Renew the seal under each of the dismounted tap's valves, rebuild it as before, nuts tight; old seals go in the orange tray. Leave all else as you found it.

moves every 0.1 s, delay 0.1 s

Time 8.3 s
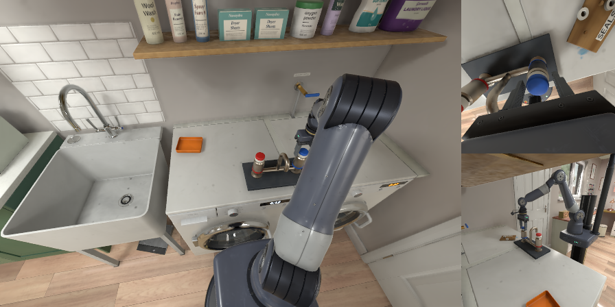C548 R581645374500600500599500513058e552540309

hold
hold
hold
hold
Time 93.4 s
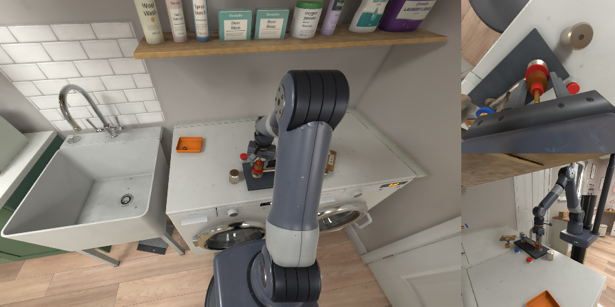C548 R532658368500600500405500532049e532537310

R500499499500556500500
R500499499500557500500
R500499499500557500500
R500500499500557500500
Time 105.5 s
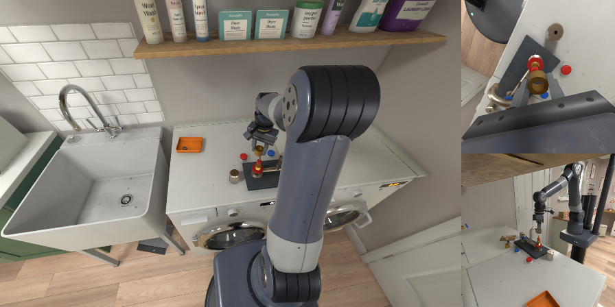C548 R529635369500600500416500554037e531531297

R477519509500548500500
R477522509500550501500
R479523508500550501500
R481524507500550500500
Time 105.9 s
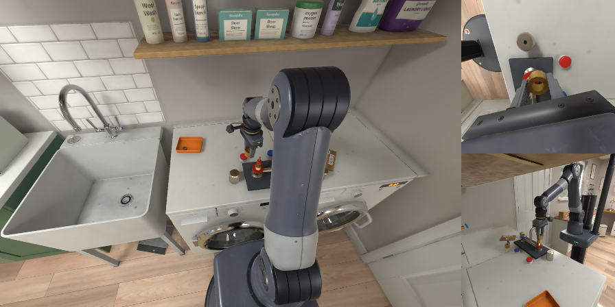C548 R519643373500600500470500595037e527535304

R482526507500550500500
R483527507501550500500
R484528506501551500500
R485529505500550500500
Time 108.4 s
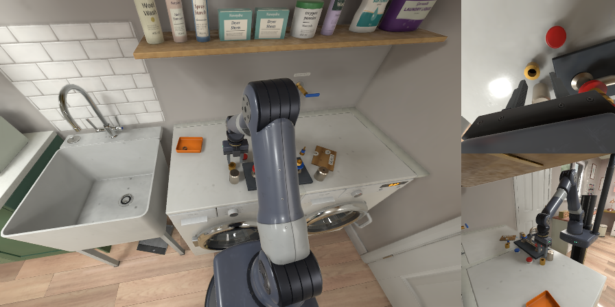C548 R506662378500600500599500513048e519545318

R530459488
R532460487
R534464485
R533475486
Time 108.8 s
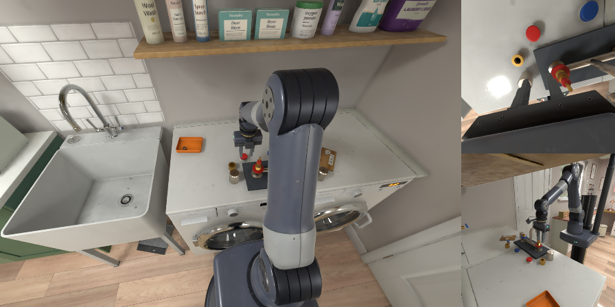C548 R519644373500600500599500513035e527535305

R530492488
R522504491
R510507496
R503506498
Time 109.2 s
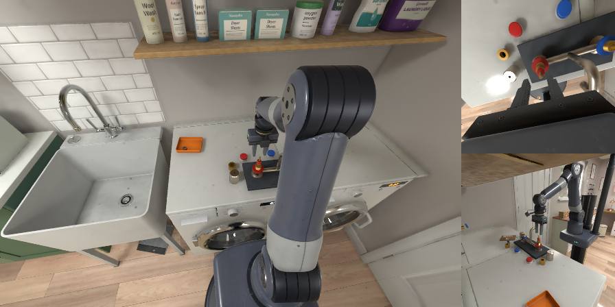C548 R531639368500600500599500513035e531532298

hold
hold
hold
hold
hold
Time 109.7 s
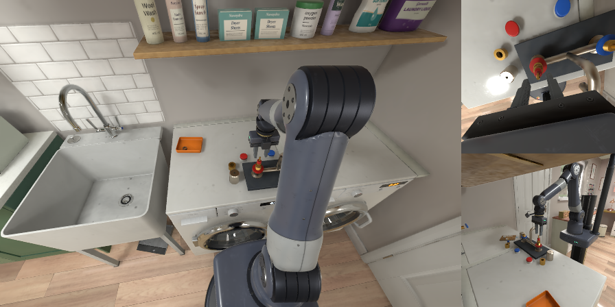C548 R532641368500600500599500513035e532532299

R500509500
R500519500
R501525500
R501525500
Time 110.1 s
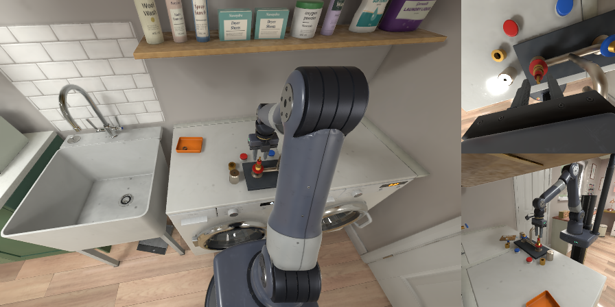C548 R532646368500600500599500513035e532533301

R500520499
R500513499
hold
R501501499
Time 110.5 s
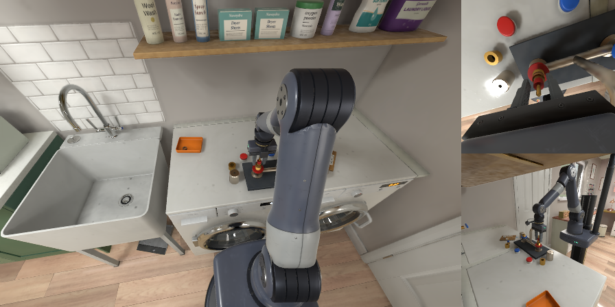C548 R532654368500600500599500513035e531536307

R500500499500500500473
hold
hold
R501499500
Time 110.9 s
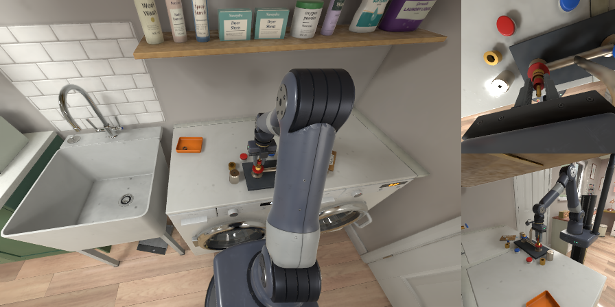C548 R532654368500600500599500513021e531536307

hold
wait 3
R500497500
R500494500
R500491500
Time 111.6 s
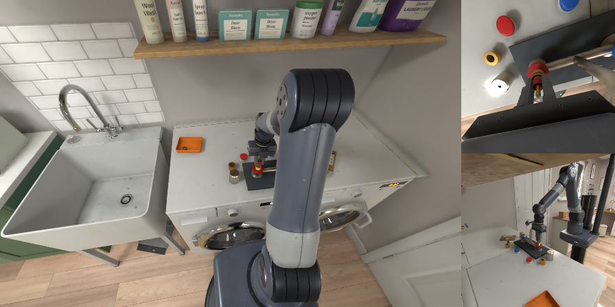C548 R532654368500600500599500513018e531536307

R500490499
R500491499
R501493499
hold
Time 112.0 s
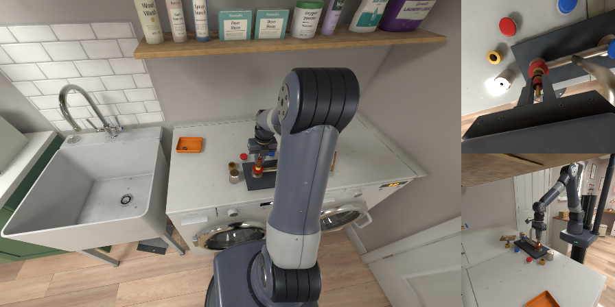C548 R532650368500600500599500513018e531535305

hold
hold
R494498494
R487499488
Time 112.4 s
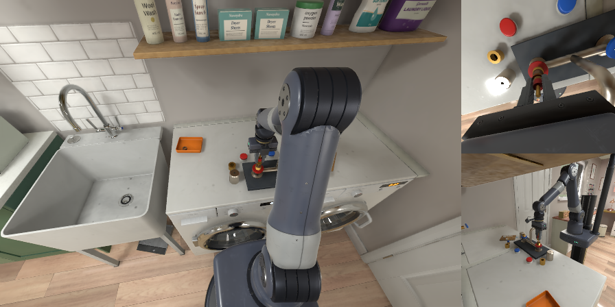C548 R532650367500600500599500513018e532534304

R479508480
R473520473
R469529470500500501500
R470534472
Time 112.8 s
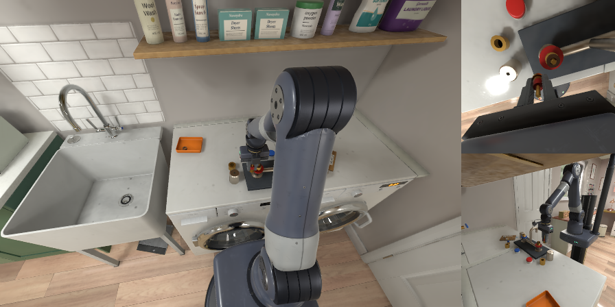C548 R521655358501600500599499513018e528533302

R473537474
R476537477
R484532484
R493525492
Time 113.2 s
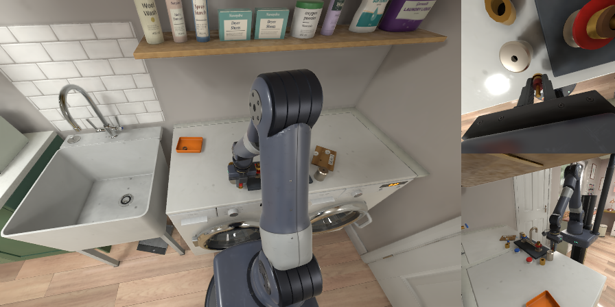C548 R510671348500600500599500513018e521537308

R498516498
R500508499
R501502500
hold
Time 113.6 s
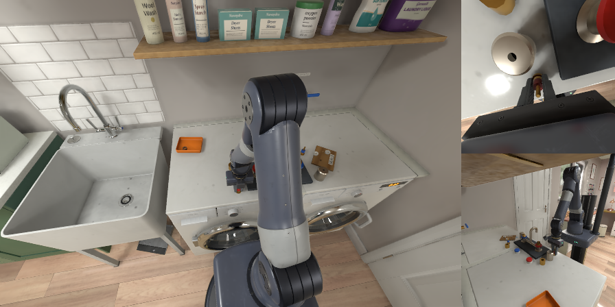C548 R509677347500600500599500513018e518541313

hold
R500500500
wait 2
R501500499
hold
R500499500
hold
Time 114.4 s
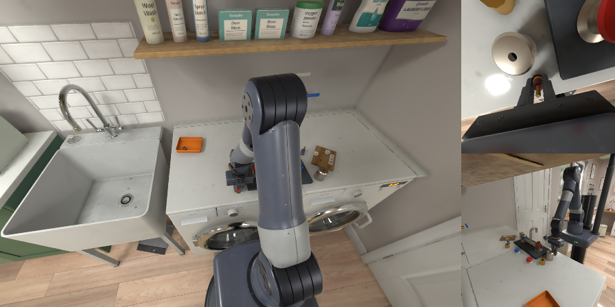C548 R509677347500600500599500513018e518541313

hold
hold
R501500499500500500511
hold
hold
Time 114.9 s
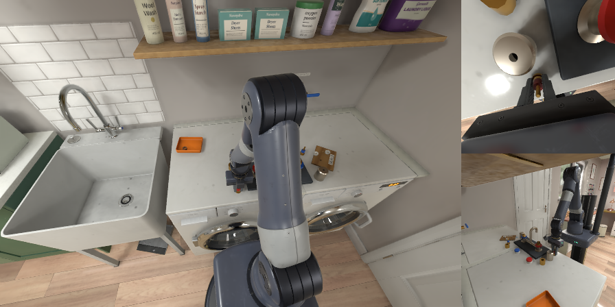C548 R509677347500600500599500513019e518541313

R501499500
R501498500
R501489500
R502477499
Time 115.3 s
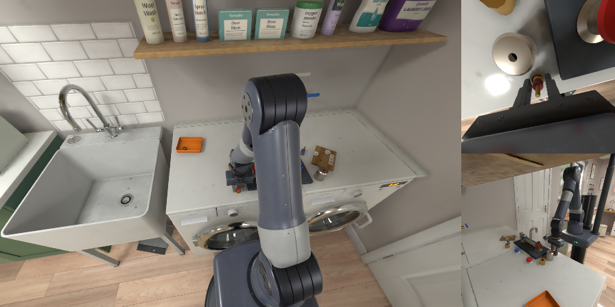C548 R509677347500600500599500513029e518541313

R504466501
R507459504
R516460513
R526467523500500500512
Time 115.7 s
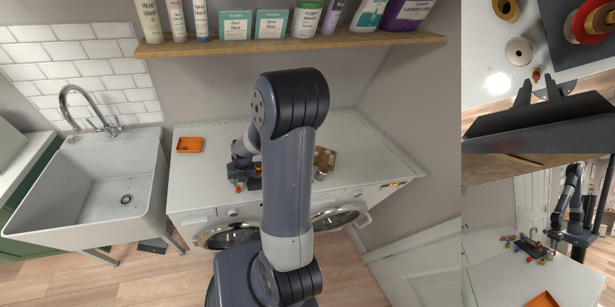C548 R510663348500600500599500513029e522534302

R533474531
R536479533
R535489531
R530498526
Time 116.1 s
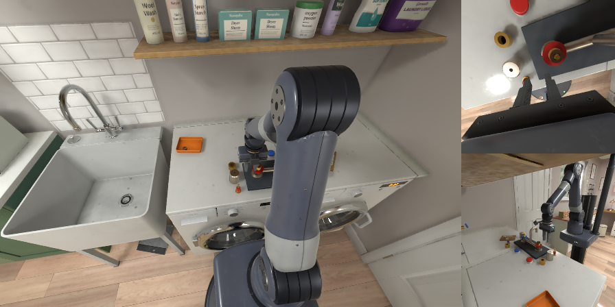C548 R523651360499600500599501513032e528532300

R519504516
R508506507
R501504501
hold
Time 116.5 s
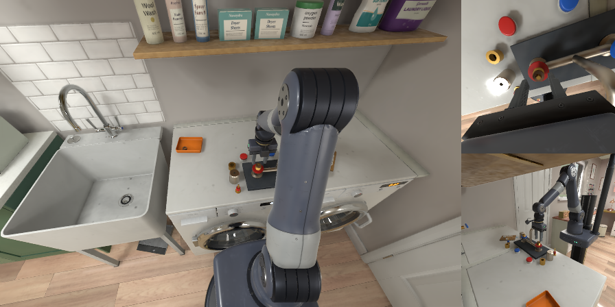C548 R532652368500600500599501513041e532535306

R500500499
hold
hold
hold
R500507499
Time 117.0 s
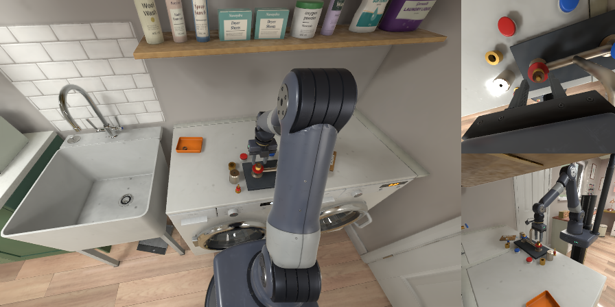C548 R532653368500600500599500513041e532535306

R500514499
R500513499
R501507500
R501502500
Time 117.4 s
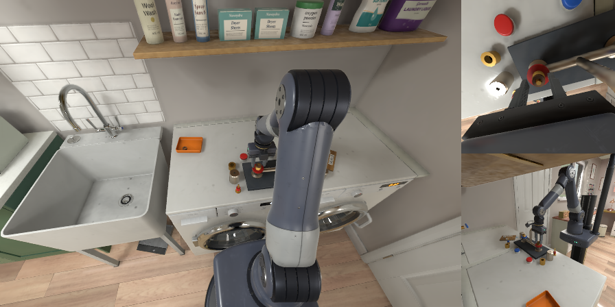C548 R532657367500600500599500513041e532537309

hold
R500499499500500500472
hold
hold
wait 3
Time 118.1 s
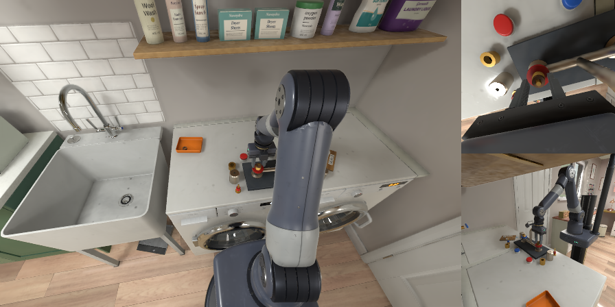C548 R532658368500600500599500513035e532537309

hold
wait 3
R500497499
R500495499
R500491499
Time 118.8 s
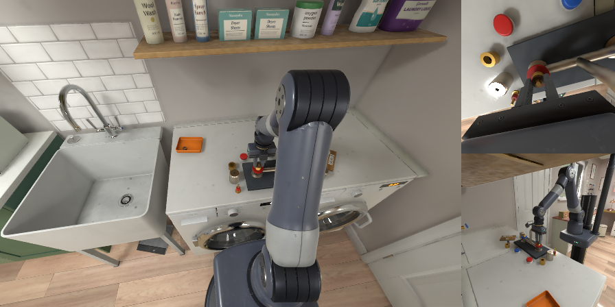C548 R532658368500600500599500513024e532537309

R500488499
R500484499
R500482500
R500477500
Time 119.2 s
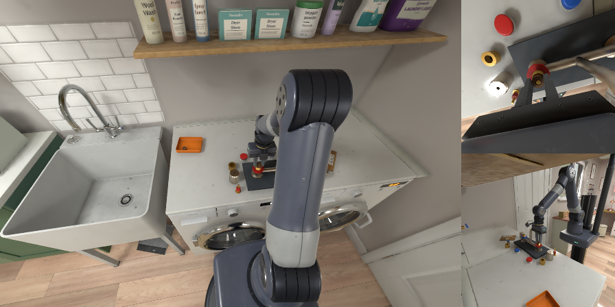C548 R532656367500600500599500513024e532536307

R500479499
R501490498
R501499499
R500504500
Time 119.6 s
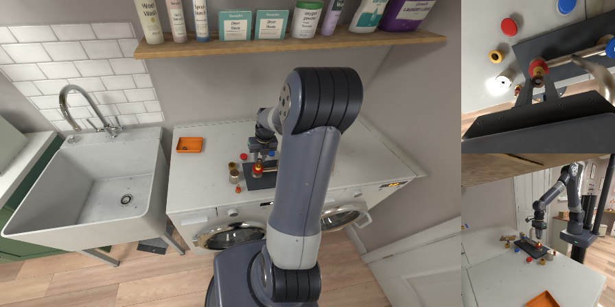C548 R532649368500600500599500513024e532534304

hold
R500501499
hold
hold
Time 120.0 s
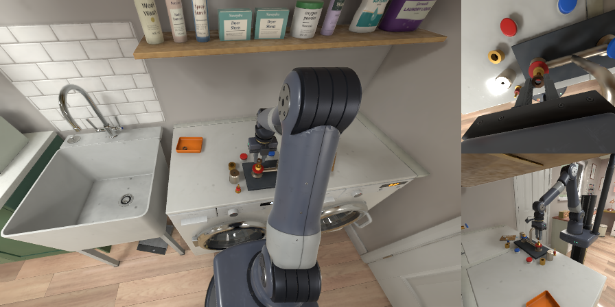C548 R532650368500600500599500513024e532534304

hold
R491499505
R480499511501501500500
R467502518501502500500
R459505522501502500500
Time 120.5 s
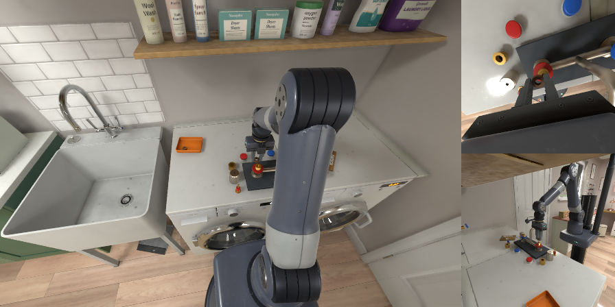C548 R527649370500600500599500512024e530535306

R454507524501502500500
R454507524502502501500
R455507524502502501500
R454508525502503501500
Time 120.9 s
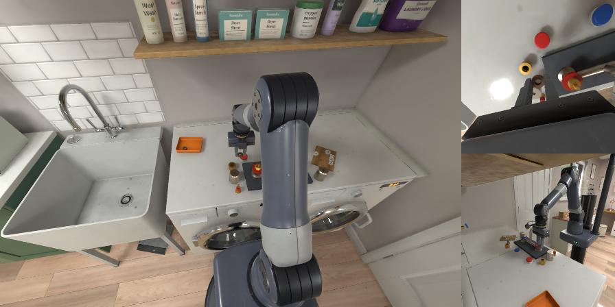C548 R509652380500600502600500509024e521541314

R455509525
R456510524502502500500
R456512524502503500500
R456514524
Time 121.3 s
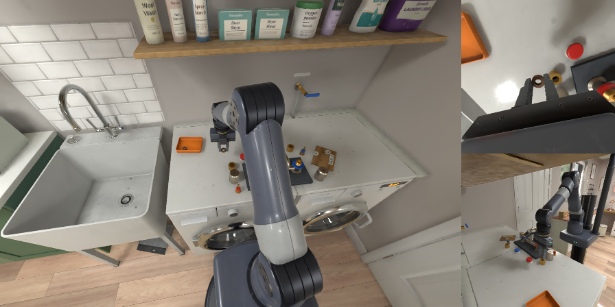C548 R489657392500600504600499506024e511551322

R456515523501502501500
R457516523502503501500
R458516523
R458516523502502501500
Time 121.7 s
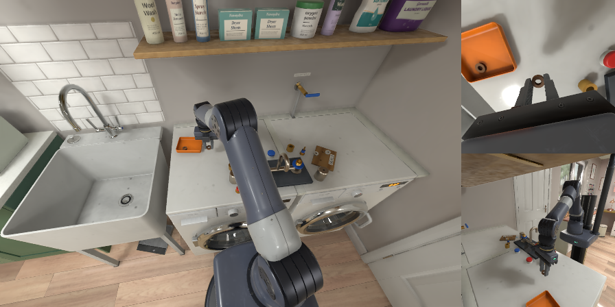C548 R469663402500600505600499502024e500565331

R459517522502502501500
R462518520502502500500
R474519514
R489517507
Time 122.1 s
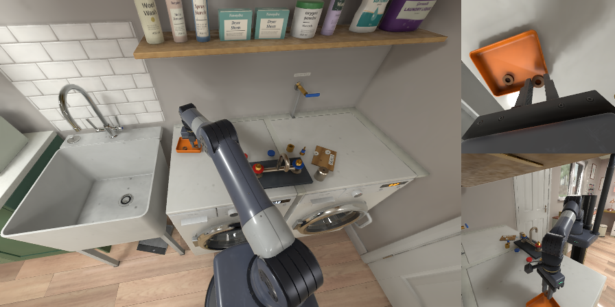C548 R451672412501600507600499498024e490588337

R497511503
R500506500
R501502500
hold
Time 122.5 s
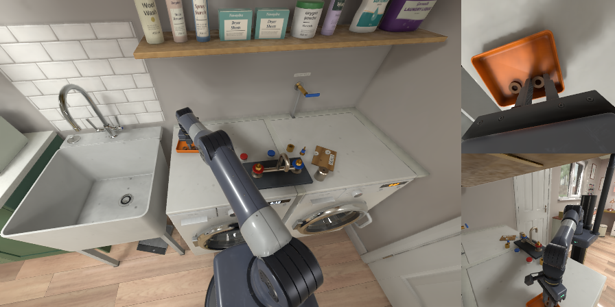C548 R448678414501600508600499498024e488596338

hold
hold
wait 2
R502499499
hold
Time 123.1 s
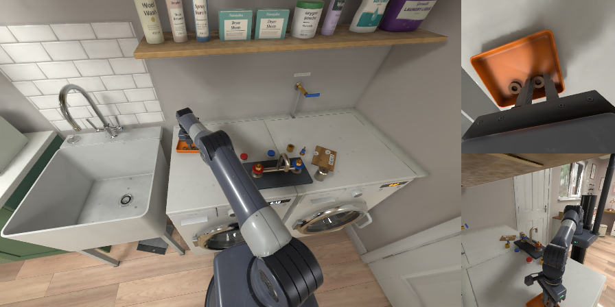C548 R448678414501600508600500498024e488596339

R502499499
hold
hold
R501499499500501501511
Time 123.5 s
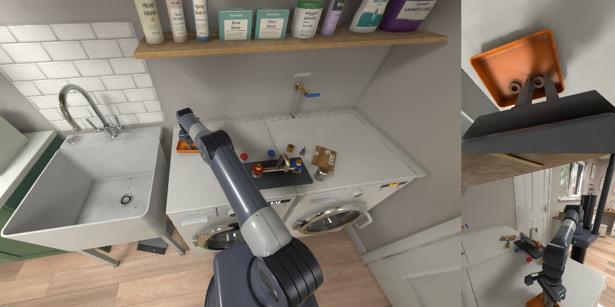C548 R448678414501600508600500498024e488596339

hold
R501499499501500500500
hold
R501496499
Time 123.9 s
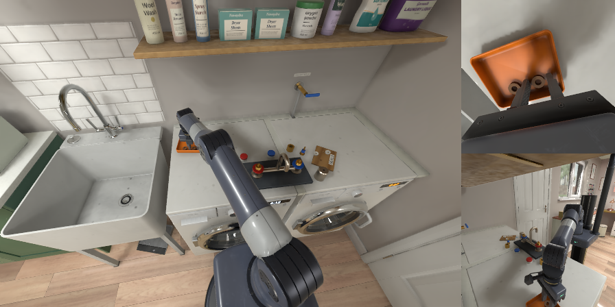C548 R448678414500600508600500498035e488595338

R501486499
R503474499
R512469499500502500500
R525471499500505500506
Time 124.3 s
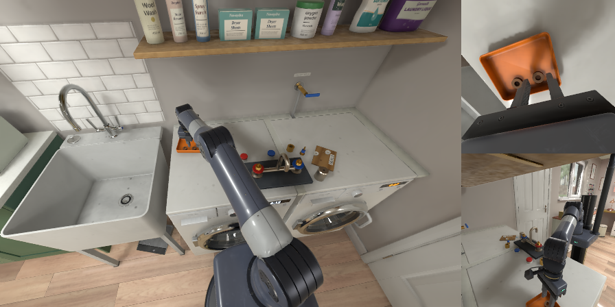C548 R449671414500600509600500498035e488591338

R540481498500509500500
R551489497500512500500
R556493497501513500500
R557493497501513500500
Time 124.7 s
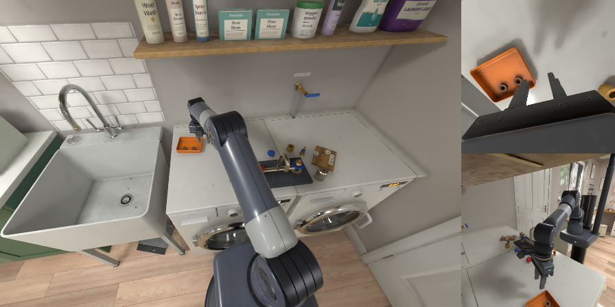C548 R467664413501600509599500483041e497577336

R557493496500513500500
R556493496500512500500
R557493497501512499500
R557493497501513499500
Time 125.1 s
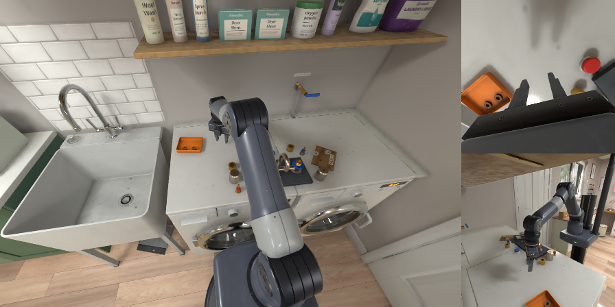C548 R491661412503600509594500465041e509565334

R556493497500513499500
R556493497500513500500
R557494497501513500500
R557493497501513499500
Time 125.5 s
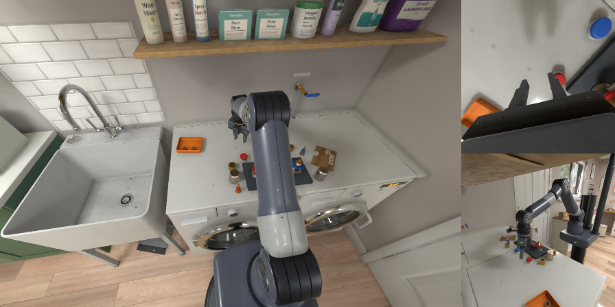C548 R516658411505599509585500447041e521559332

R556493496500512499500
R557493496500512499500
R557493496501513499500
R556493496501513499500
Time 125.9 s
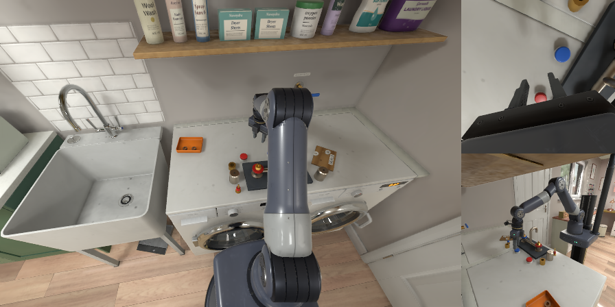C548 R540656410508599508573500432041e532556331

R555493497500513499500
R556494497500513499500
R556496496501513499500
R557497496501513499500
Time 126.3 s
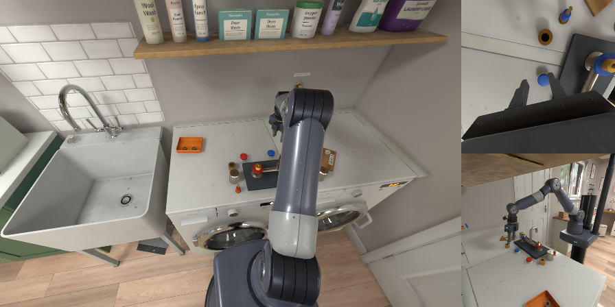C548 R564653408510599507558500419041e543556330

R556501496500513499500
R555505496500513499500
R555510496501513499500
R554514496501512499500
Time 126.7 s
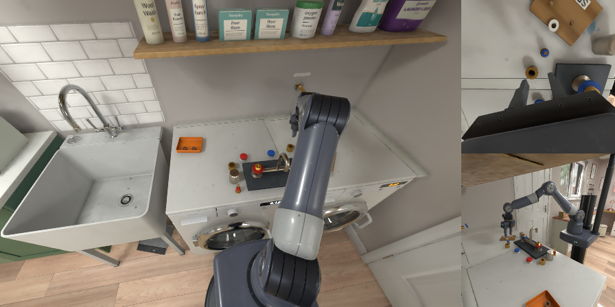C548 R589655407512599505541500409041e554560331

R553517496500512499500
R552518497500513499500
R552518497501513499500
R552518496501512499500
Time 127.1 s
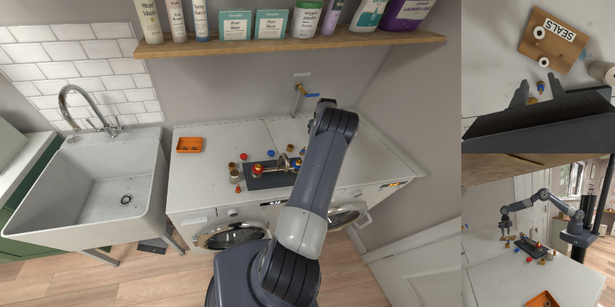C548 R612663406514599503523500403041e566571333

R547516496500511499500
R539513497500510499500
R524508498501506499500
R513504498501503499500
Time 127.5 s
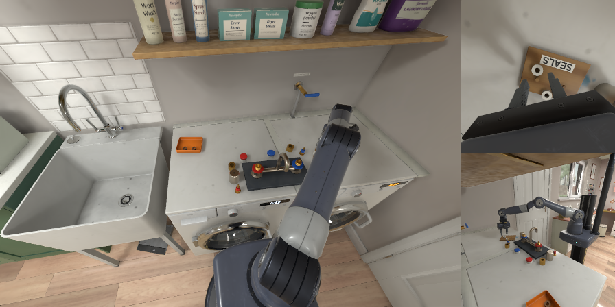C548 R631669404515599501507500400041e577587335

R504500499500501499500
hold
hold
hold
hold
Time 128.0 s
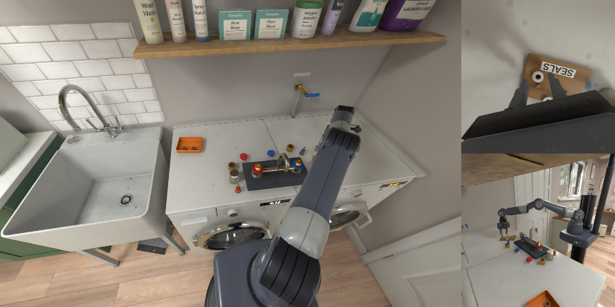C548 R633670404516599501505500400041e579591335

hold
hold
R498499499
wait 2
R499498499
hold
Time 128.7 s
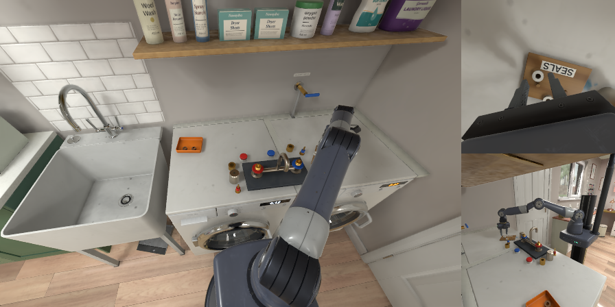C548 R633670404516599501506500400041e579590335

R499500499
R501509500
R502516500
R501514499
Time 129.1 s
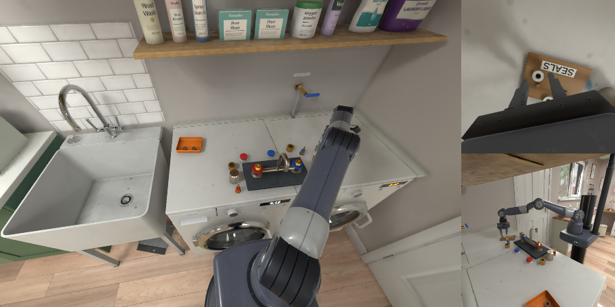C548 R633672405516599501506500400041e579591336

R500508499
hold
R500500499
R500499499500500500472
